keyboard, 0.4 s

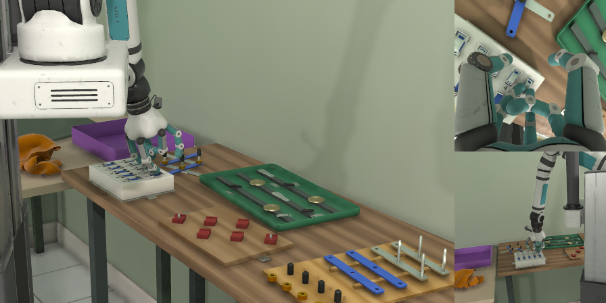R -164 564 1764, 25 95 18, 33 9 -94, 49, tips 0 -60 147, 56 -18 146, -12 -17 93, -10 14 148, -17 -6 148. Camera 634, 0 29 96, 100 -1 0

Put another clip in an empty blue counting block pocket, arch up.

> d1 f1 s1 x1
